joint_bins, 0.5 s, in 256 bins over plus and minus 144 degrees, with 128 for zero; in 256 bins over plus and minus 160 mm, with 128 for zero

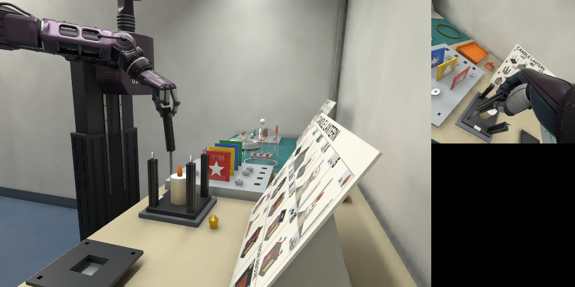R joints 97 78 -103 136 56 -53 57, 427 -204 220, 6 12 -99, 97 23 9, 13, tips 13 25 104, 20 50 105, 5 51 105, -8 36 47, -18 35 42. Torso joints 728. Base. Camera 920 -757 287, -51 83 -20, 85 53 2

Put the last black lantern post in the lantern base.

125 122 127 127 123 123 132 1 127 124 130 128 130 129 128 130 129 128 128 128 128 128 128 128 128 128 128
